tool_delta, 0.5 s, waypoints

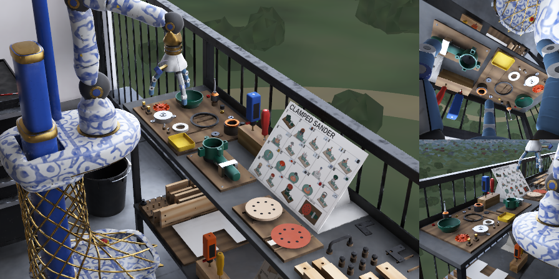R -122 983 2022, 0 100 0, -47 0 88, 142, tips 0 -80 147, 69 40 147, -69 40 147. Base. Camera 1298, 0 50 86, 100 0 0

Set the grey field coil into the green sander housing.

R401538570501499511463t500516500i480489500m519489500 B500500500
